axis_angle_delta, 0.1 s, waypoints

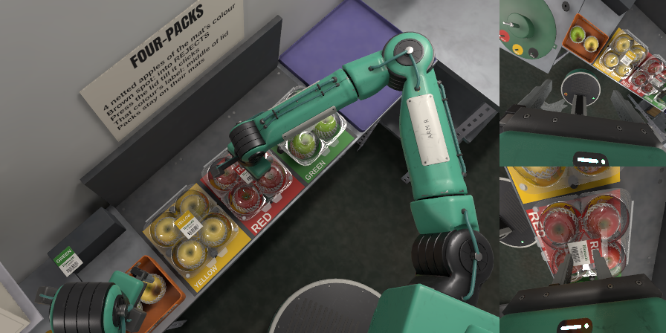R 530 -339 114, 0 -1 -100, 92 -39 1, 37. L 575 73 406, 0 0 -100, 0 -100 0, 110. Base. Camera 380 -12 1193, 13 -29 -95, -92 -40 0

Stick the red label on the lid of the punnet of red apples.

right position: 0.5 -0.1 -0.3; rotation: -0.89 0.16 0.43 0.2; gripper: 3.5
left position: 0.0 0.1 0.0; rotation: -0.75 -0.66 -0.05 0.1
base: 0.0 0.0 0.0
